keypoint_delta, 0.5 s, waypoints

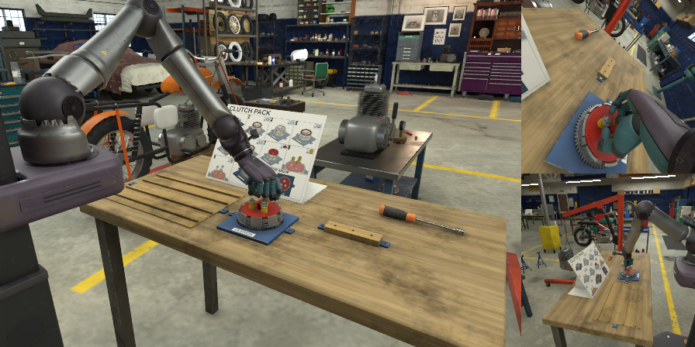R 11 429 951, 2 100 -1, 84 -2 -54, 16, tips 17 25 106, 17 69 108, 6 44 73, -10 41 64, -21 38 57. Base. Camera 489, 0 34 94, 100 0 0

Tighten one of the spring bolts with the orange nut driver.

R501460500503500497495500502t500500500i500500499m500500501r500499501l500501502 B500500500
